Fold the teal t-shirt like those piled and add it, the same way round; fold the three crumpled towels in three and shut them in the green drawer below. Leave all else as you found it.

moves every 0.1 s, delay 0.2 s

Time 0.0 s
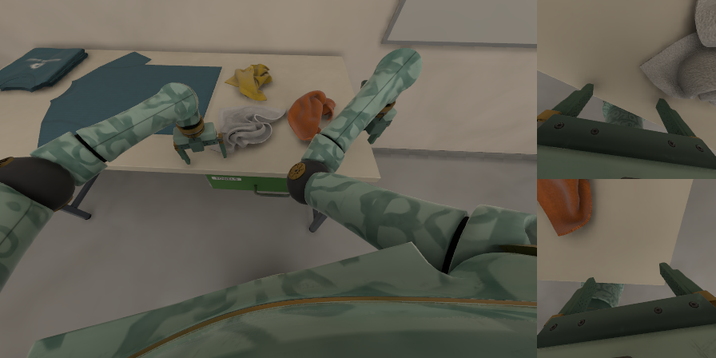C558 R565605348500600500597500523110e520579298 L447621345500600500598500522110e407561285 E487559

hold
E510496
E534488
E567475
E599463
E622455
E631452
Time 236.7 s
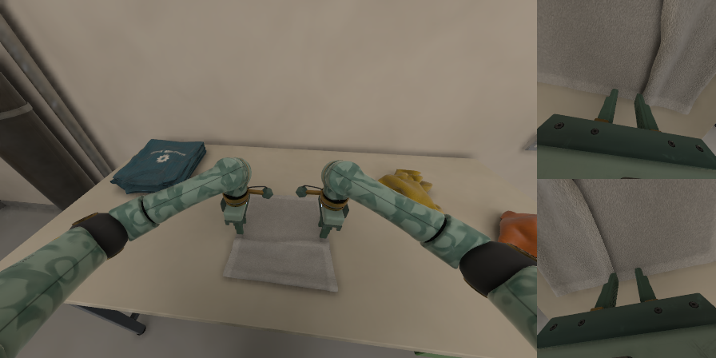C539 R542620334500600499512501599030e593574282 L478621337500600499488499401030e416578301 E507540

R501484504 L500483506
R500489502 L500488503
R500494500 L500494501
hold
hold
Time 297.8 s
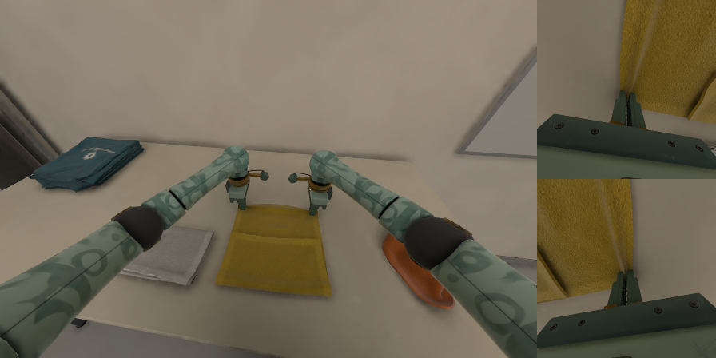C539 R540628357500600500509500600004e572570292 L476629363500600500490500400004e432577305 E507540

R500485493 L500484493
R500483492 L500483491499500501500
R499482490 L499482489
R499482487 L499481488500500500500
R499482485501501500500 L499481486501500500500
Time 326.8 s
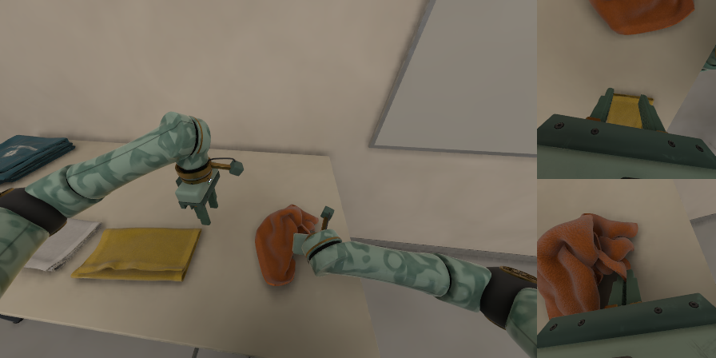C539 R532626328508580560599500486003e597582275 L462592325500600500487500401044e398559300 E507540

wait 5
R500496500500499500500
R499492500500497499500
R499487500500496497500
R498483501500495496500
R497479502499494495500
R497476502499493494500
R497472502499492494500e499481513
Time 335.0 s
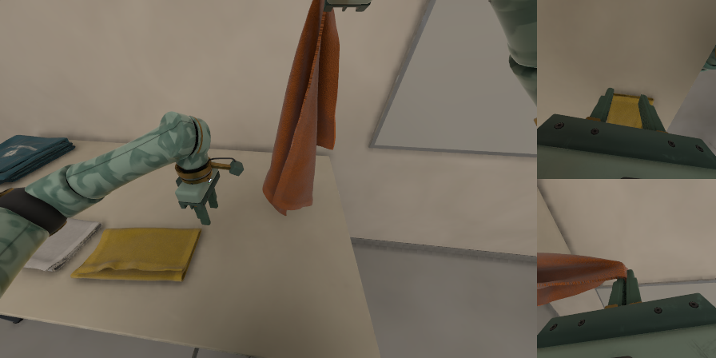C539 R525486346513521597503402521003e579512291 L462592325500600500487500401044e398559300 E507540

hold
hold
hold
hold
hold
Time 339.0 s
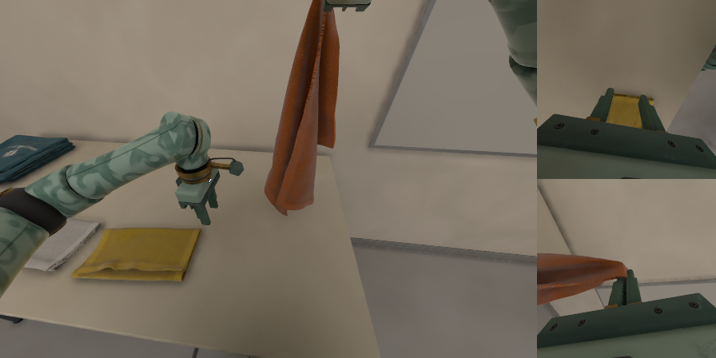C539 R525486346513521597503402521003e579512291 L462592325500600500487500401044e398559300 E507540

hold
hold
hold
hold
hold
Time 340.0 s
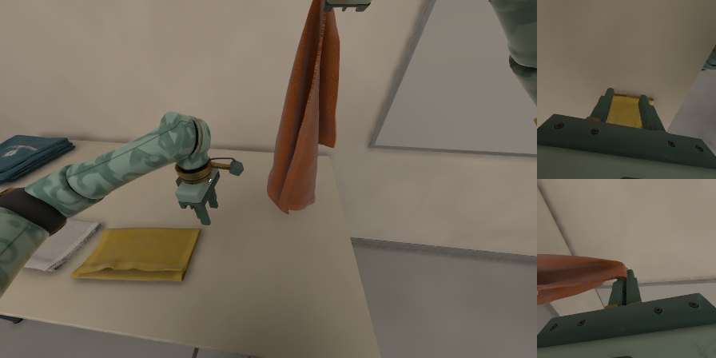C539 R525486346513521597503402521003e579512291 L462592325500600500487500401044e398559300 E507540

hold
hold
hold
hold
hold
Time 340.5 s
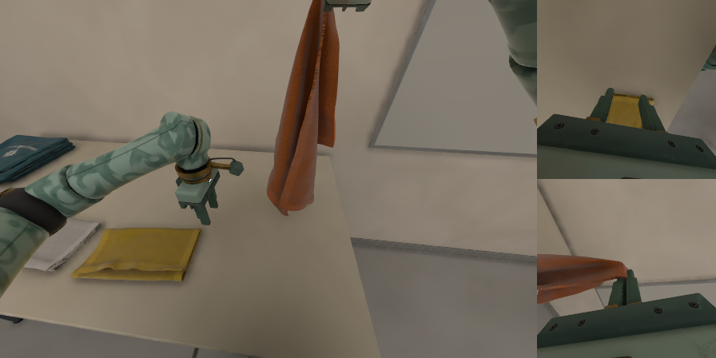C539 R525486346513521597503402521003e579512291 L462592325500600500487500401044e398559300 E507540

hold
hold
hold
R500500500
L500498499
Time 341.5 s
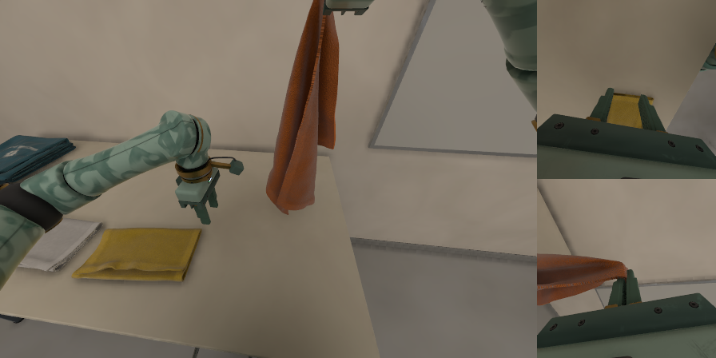C539 R525487347513521597503402521003e579513291 L462592326500600500487500401044e397557300 E507540

R500501499e502496499 L500488499e498480497
Re503494498 L500486499e499479497
Re503494497 L500484499e499478496
Re503494497 L500483499e500477496
Re503493497 L500481500e500476496
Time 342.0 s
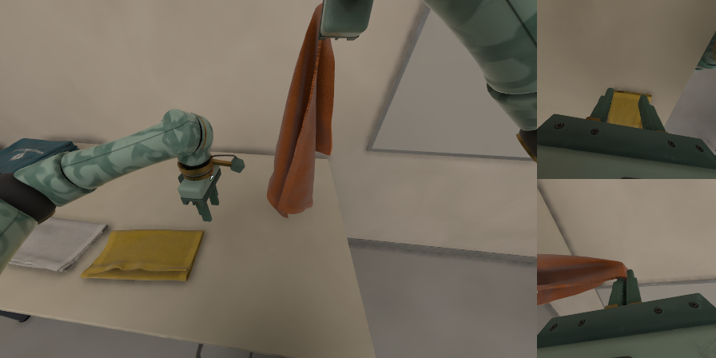C539 R525492349513521597503402521003e581517293 L462592328500600500487500401044e397551301 E507540

Re503493497 L500481500e500475496
Re503492496 L500480499e500474496
Re504491496 L500479499e500474496
Re503491496 L500478500e500474496
Re503490496 L500477500e500473496
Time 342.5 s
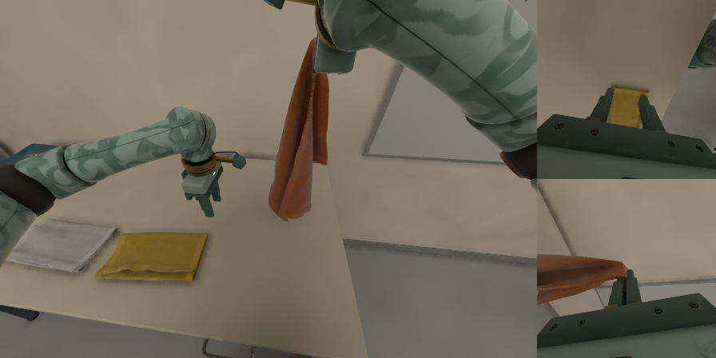C539 R526504353513521597503402521003e583524295 L463592332500600500487500401044e397549303 E507540

Re503490496 L500477499e500473496
R500500499500500500500e503490496 L500477499e500474497
R500500499e502492497 L500477500e500475497
Re502492497 L500477500e501475497
R500498499e503490496 L500477500e501474497
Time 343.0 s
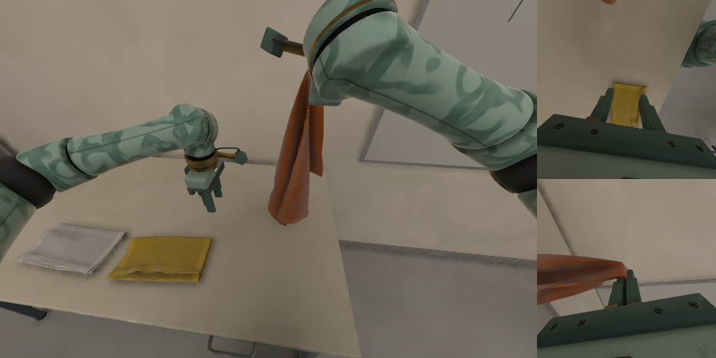C539 R526514356513521597503402521003e586530296 L463592335500600500487500401044e398545305 E507540

R500499498e503489496 L500478499e501474497
Re503489496 L500479499e500475497
Re502490496 L501480499e500477498
Re502491497 L501480500e501479498
Re501491497 L500481500e500479498
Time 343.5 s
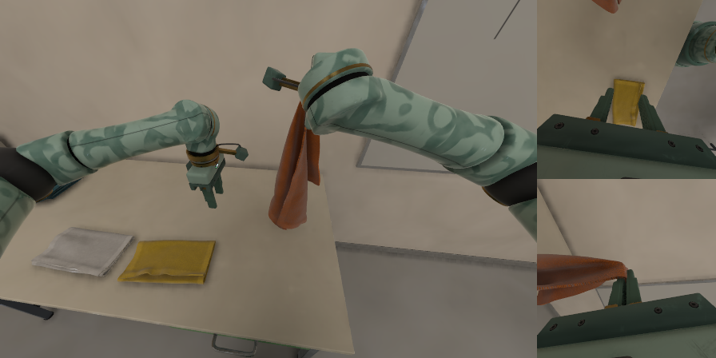C539 R526527359513521597503402521003e588537297 L463591338500600500487500401044e399543306 E507540

Re501491497 L500483499e500480498
R499499499e501491497 L500484499e500481498
Re501490497 L500485500e500482498
R500499499e502491497 L500487500e500484498
Re501493497 L500489500e499487499
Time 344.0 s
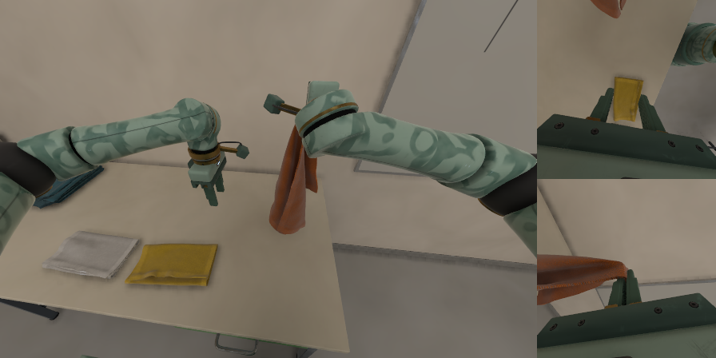C539 R526536361513521597503402521003e589542297 L464591340500600500487500401044e399542307 E507540

Re501495498 L500491499e500489499
L500493499e499491499
L500494500e499492499
R500498499 L500496500e500493500
hold
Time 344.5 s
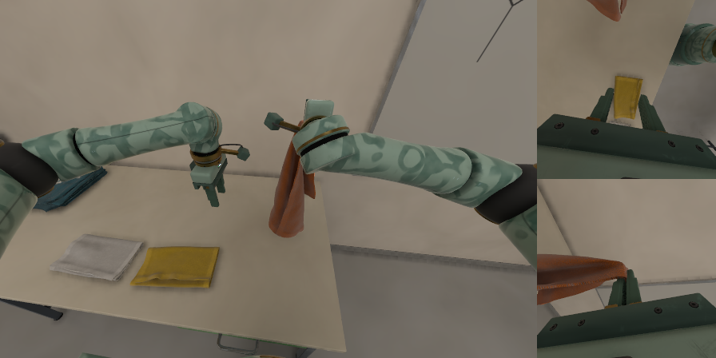C539 R527543362513521597503402521003e589545296 L464593341500600500487500401044e400542307 E507540

hold
hold
hold
hold
hold
hold
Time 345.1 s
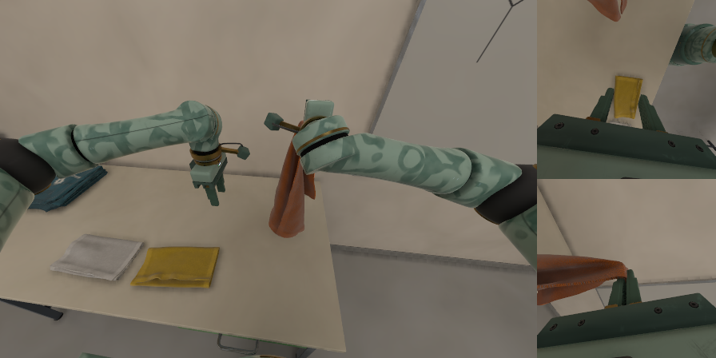C539 R527543362513522597503402521003e589545296 L464592341500600500487500401044e400540307 E507540

hold
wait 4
R500499499500498500500 L500499500500500499516
R499499498500497499500 L500499500500501499500
R499499496501495499500 L501499500500502499500
R498499495502494500500 L501499500499502499500
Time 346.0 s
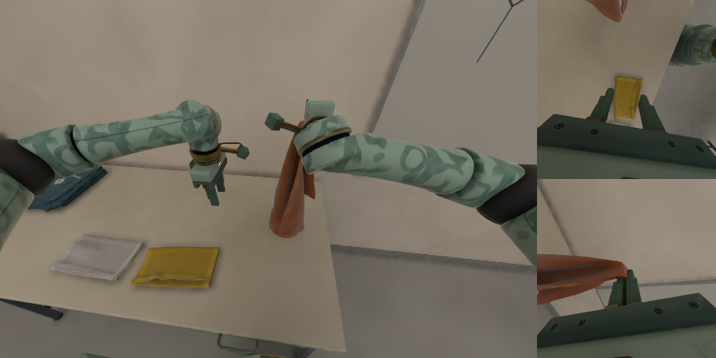C539 R527543362512522597503402521003e590545296 L464592341501600500487500401044e400540307 E507540

R499499495502493500500 L502500500499502499500
R498500495502491500500 L502500500499503498500
R498499494502490500500 L502499501499504497500
R497499493502489500500 L501499501499504497500
R497499492502488500500 L502499501498504497500
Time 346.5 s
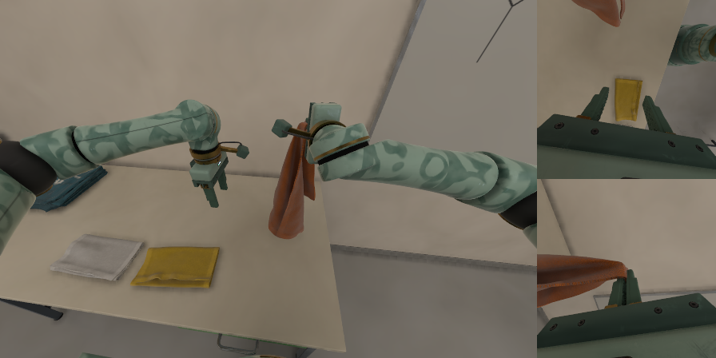C539 R526544360498519598500402519003e596545293 L465592341504600498482499402060e400541307 E507540

R497499492503486500500e523496485 L502499501498504497500
R497499491503485501500e522496484 L503499501498505497500
R497499490503484501500e523498482 L503499501498505497500
R497499491503484501500 L503499501498505497500
R496499491504484501500 L502498502499505496500
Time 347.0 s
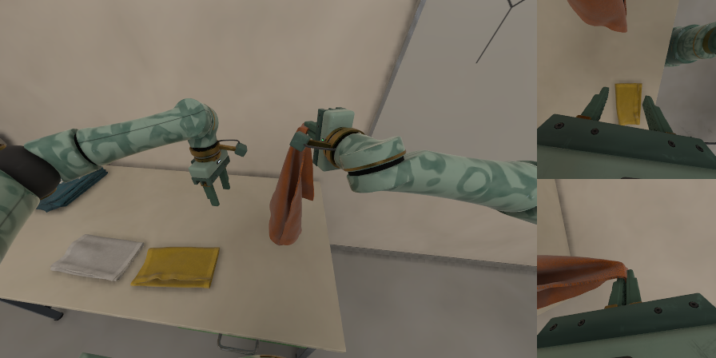C539 R524544356477515596497401515003e607544286 L466592342508599494474497403060e400543307 E507540

R496500490503484501500 L502499502498506496500
R496499490503484501500 L502499501498506496500
R496499491503484502500 L503499501498505497500
R496499491503484502500 L503499501498505497500
R496499491503485502500 L502499502498505496500
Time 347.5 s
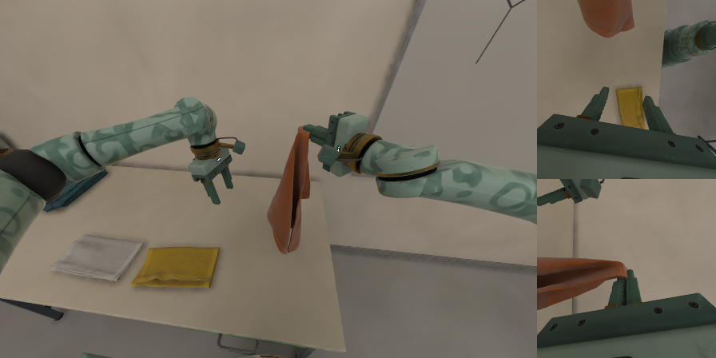C539 R522544351447509585495400507003e617545277 L467592343515598489463495407060e400545307 E507540

R496499490502485502500 L502499502498505496500
R496499490502484503500 L502499501498505497500
R497499490502484503500 L503499501499506497500
R497499491502484503500 L503499501498506496500
R496498491502484503500 L502499501498505496500
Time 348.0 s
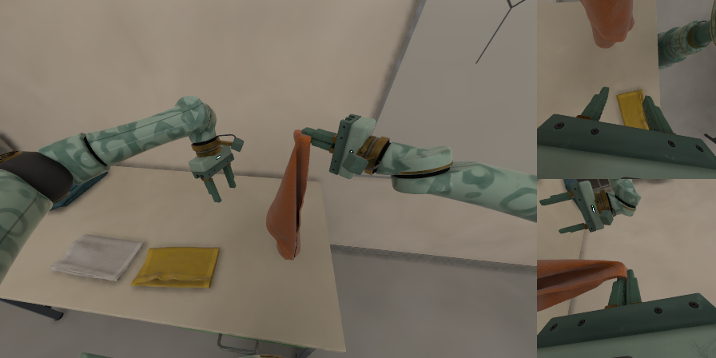C539 R520544347427504569497400503003e622545271 L469592344519597483455494411060e402547308 E507540

R496499490502484503500 L502499502498505497500
R496499490502484503500 L502499501498505497500
R496499491502484503500 L503498501498505496500
R496499491501485503500 L503498501498505496500
R497500490501485503500 L502499502498505496500
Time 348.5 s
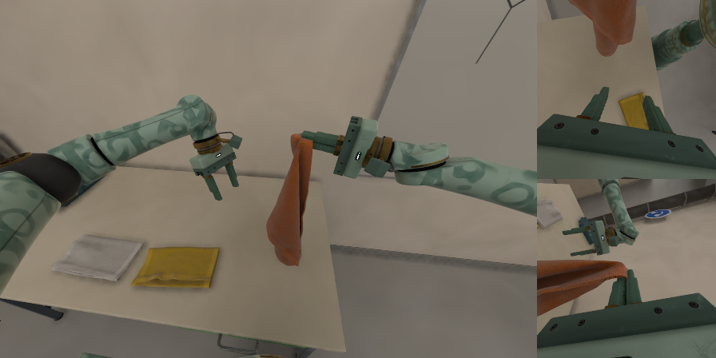C539 R518544342410498544502400499003e622544270 L470592345523595478445494416060e404548309 E507540

R497499490501484503500 L501499502498505497500
R496499491501484503500 L502499501498505497500
R496499491500484504500 L503499501499506496500
R496499490500485504500 L502499501499506496500
R496499490500485503500 L502498501498505497500
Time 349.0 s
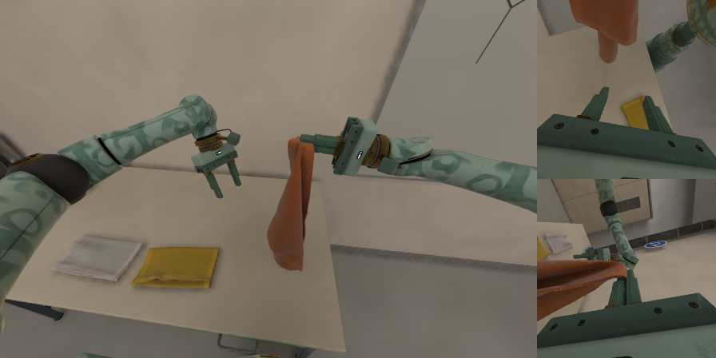C539 R516544337401492514508400499003e619543275 L471591346528591471436495423060e406549310 E507540

R497499491500484503500 L502499501498505497500
R497499491500484504500 L502499501498505496500
R496499491500485504500 L502499502498505496500
R496499491499485504500 L502499501498505497500
R496499491499485503500 L502499501498505497500
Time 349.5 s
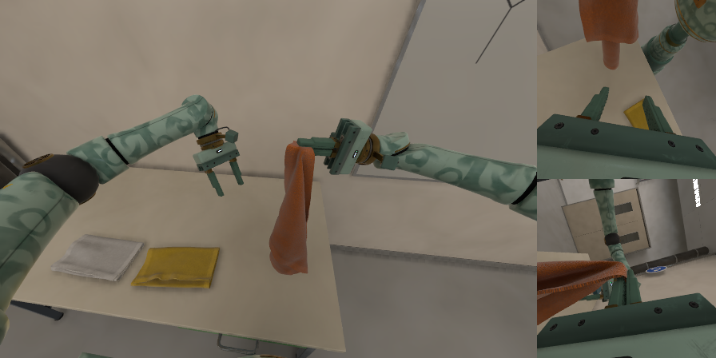C539 R514544332402486485514401502003e612545282 L472591347531588464428497430060e409550311 E507540

R497499491499486503500 L502498501498505497500
R497499492499487503500 L502498501499505497500
R497499493499488503500 L502499500499504497500
R497499493499490502500 L501499500499503498500
R498499494499491502500 L500499500499503498500
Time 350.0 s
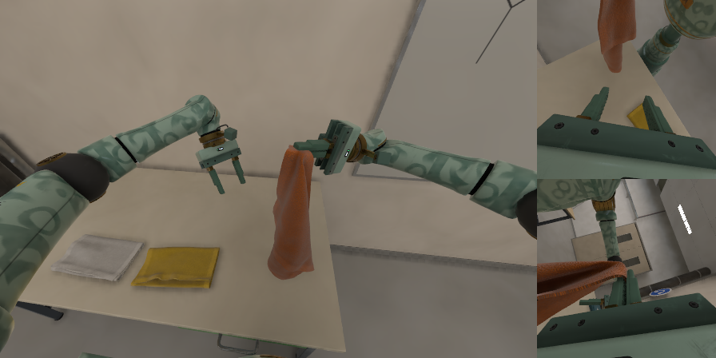C539 R512544328410481460517402508003e602548289 L474590348532585458422499438060e413550313 E507540

R498499495499492502500 L501499500499503498500
R498499496499493502500 L501499500499502499500
R499499496499495501500 L501499500499502499500
R499500497499497501500
R499499498500498501500
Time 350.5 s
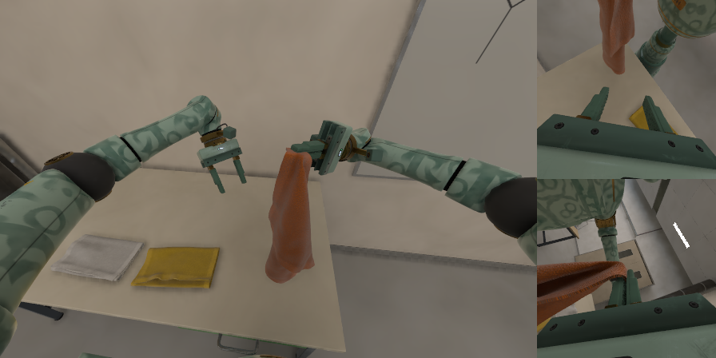C539 R511544326417478448519403512003e595549293 L474590348533583455419500441060e415551313 E507540

R500499499
hold
hold
hold
hold
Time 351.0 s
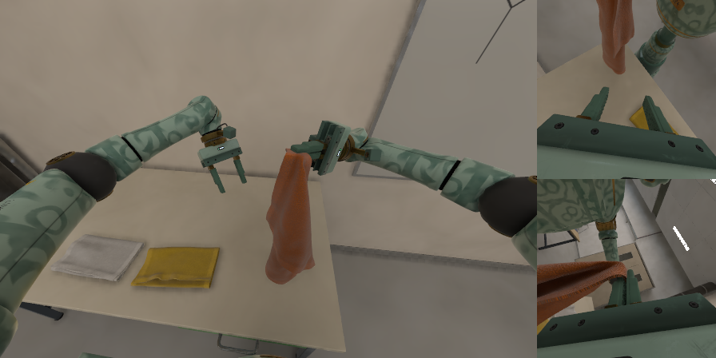C539 R511544325419477445519403513003e594549294 L474590349533583454419500442060e416551314 E507540

hold
hold
hold
hold
hold
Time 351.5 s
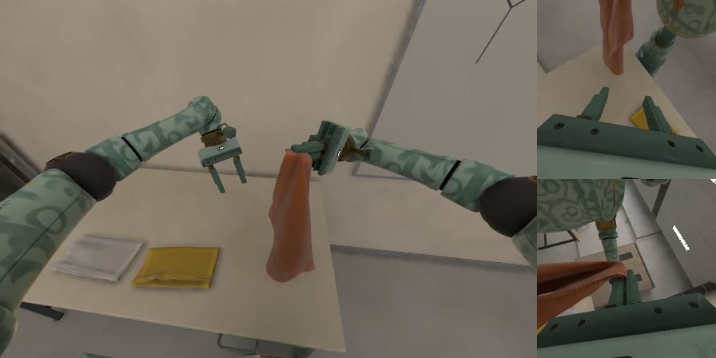C539 R511544325419477446519403513003e594549294 L474590349533583454419500442060e416551314 E507540

hold
hold
hold
hold
hold
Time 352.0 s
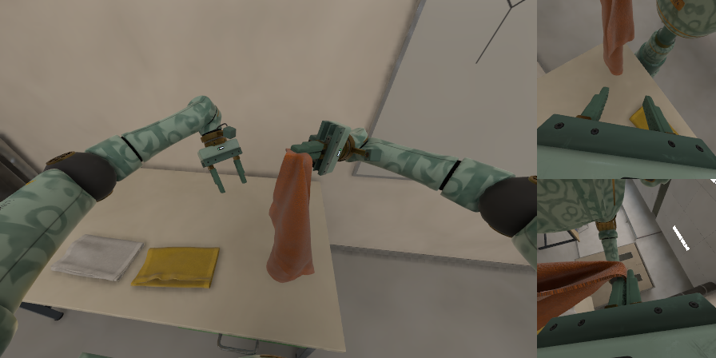C539 R511544325419477446519403513003e594549294 L474590349533583454419500442060e416551314 E507540

L505501499499502499500
L510503497499503499500
L516505495498505499500
L521505494497506499500
L523506494497506499500
L523506494498507498500
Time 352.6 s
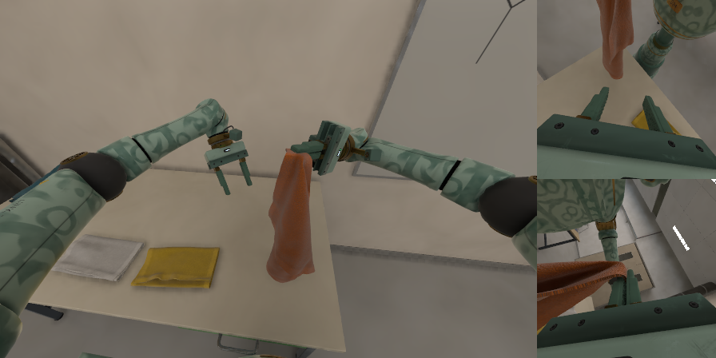C539 R511544325419477446519403513003e594549294 L478592348532581451416500446060e420551315 E507540

L522506494498507498500
L522506494497506499500
L522506494497506499500
L522506494498507498500
L518505495498506498500
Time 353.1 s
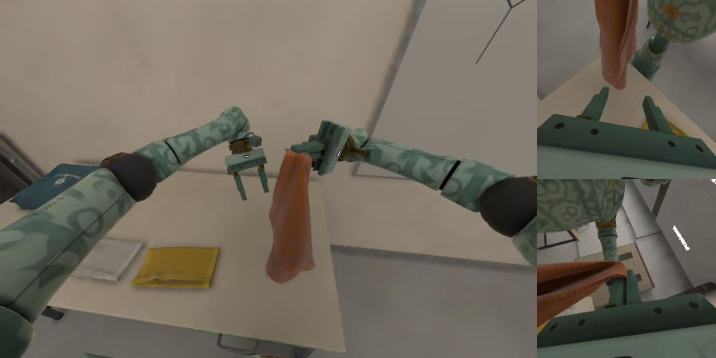C539 R511544325419477446519403513003e594549294 L492595344527577442409499458060e434553317 E507540

L512503497e519506500
L506502498500501500500
hold
hold
L499499500500500500500
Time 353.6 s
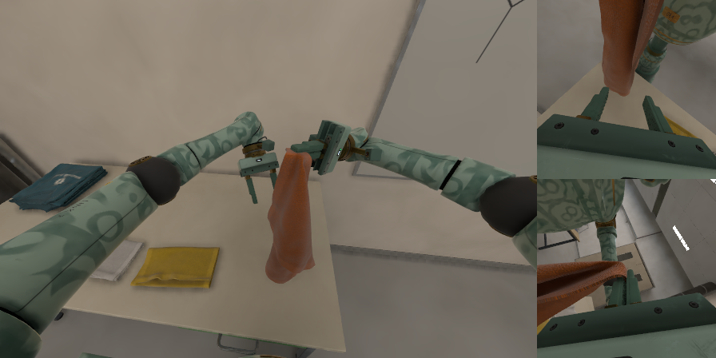C539 R511544325419477446519403513003e594549294 L499597342524575438407500464060e445555316 E507540

hold
hold
hold
hold
hold
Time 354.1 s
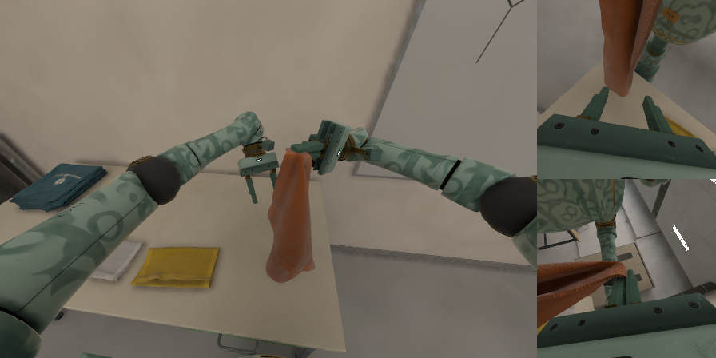C539 R511544325419477446519403513003e594549294 L498597343524575438407500464060e445555316 E507540

hold
hold
hold
hold
L500500499
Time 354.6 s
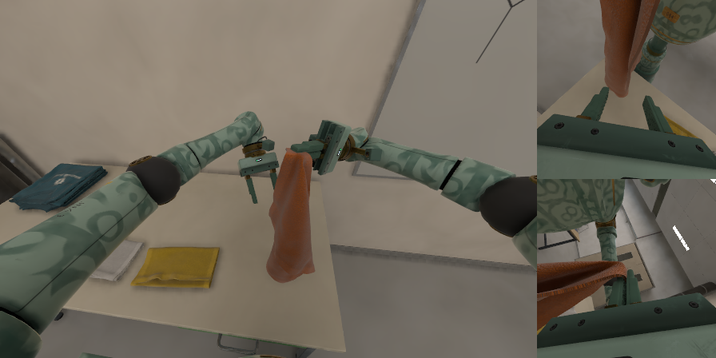C539 R511544325419477446519403513003e594549294 L498597343524575438407500464060e445555316 E507540

L501503496
L502507493
L503510491
L504511490
L504512489
L504512489
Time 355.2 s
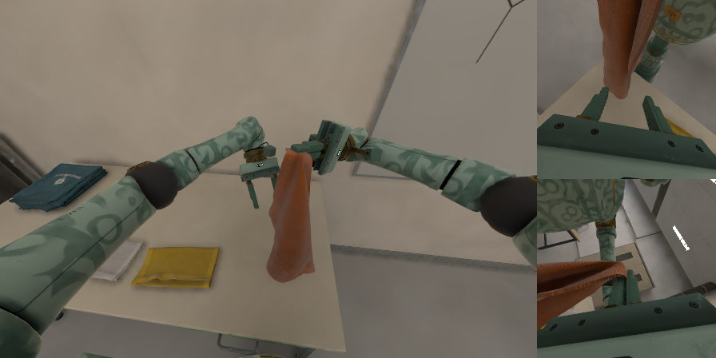C539 R511544325419477446519403513003e594549294 L499600340524575438407500464060e443557316 E507540

L503510490
L503508492
L502505495
hold
hold
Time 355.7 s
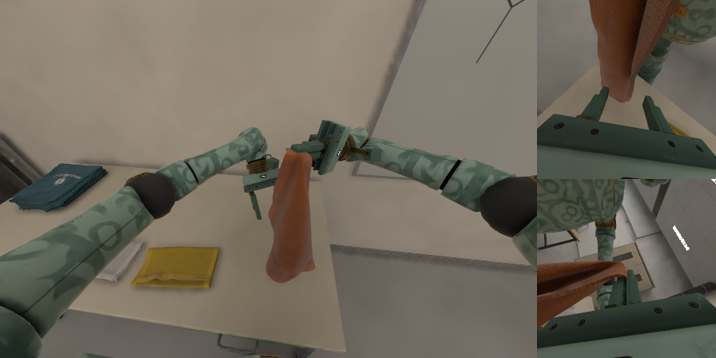C539 R511544325419477446519403513003e594549294 L501606335524575439407500464060e440563315 E507540

hold
hold
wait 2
L500499500500500500492
hold
hold
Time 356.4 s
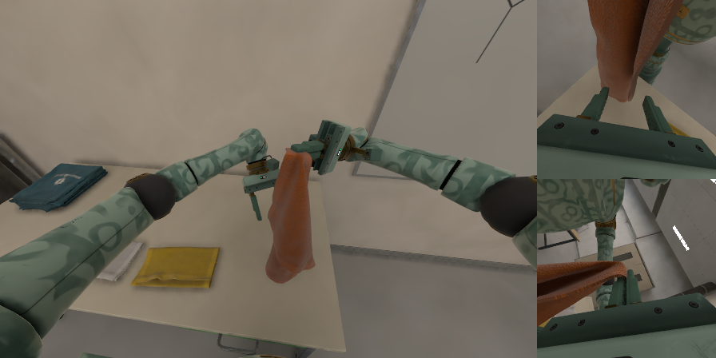C539 R511544325419477446519403513003e594549294 L501607335524575438407500464060e440564314 E507540

L500500499500500500492
hold
L500500499500500500492
hold
L500499499500500500492
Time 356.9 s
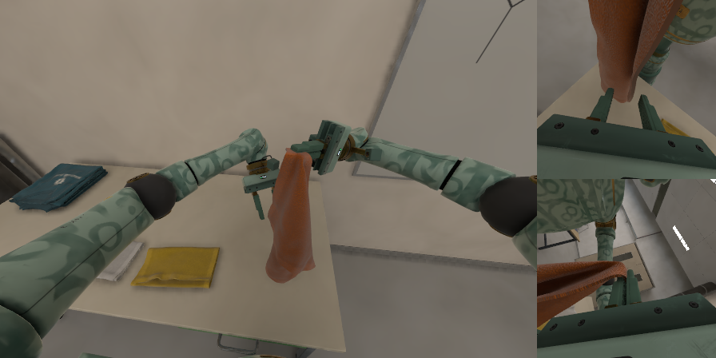C539 R511544325419477446519403513003e594549294 L501607335524575438407500464036e440563314 E507540

hold
L499499500500500500492
hold
L500500500500500500492
hold
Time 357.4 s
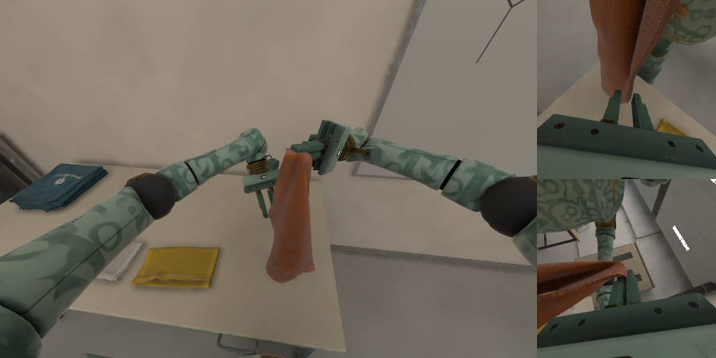C539 R511544325419477446519403513003e594549294 L501606335524575438407500464020e440563314 E507540

L500500499500500500495
hold
L500499499500500500497
hold
hold
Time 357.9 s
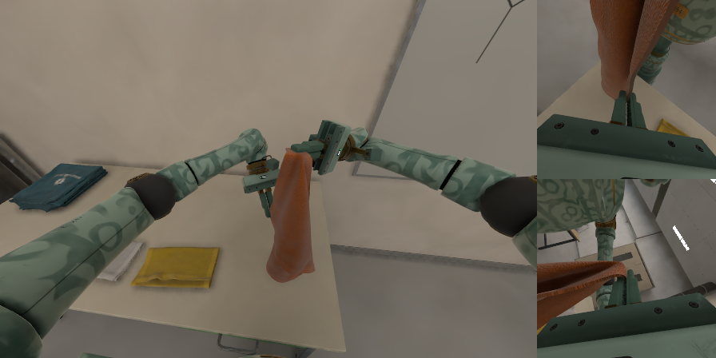C539 R511544325419477446519403513003e594549294 L501607335524575438407500464003e440563314 E507540

hold
hold
hold
hold
hold
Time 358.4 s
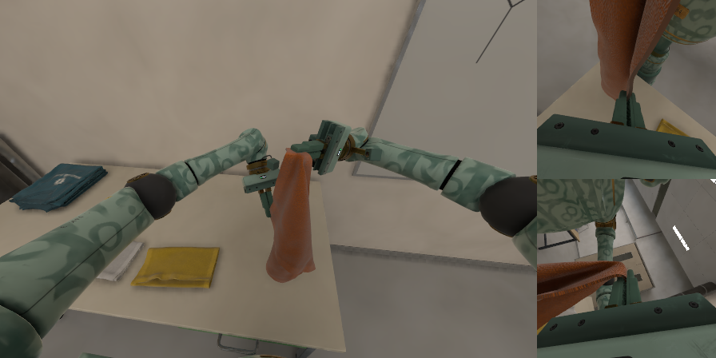C539 R511544325419477446519403513003e594549294 L501606335524575438407500464003e440563314 E507540

hold
R501500500499501500500 L498499501501499500500
R501500501500503499500 L497497502502498501500
R502500502500505499500e509494496 L496496503503497501500
R503500502501507499500 L494495504503496501500
R504500503501508498500 L493493504504495502500
R504500504501509498500 L492492506505494502500
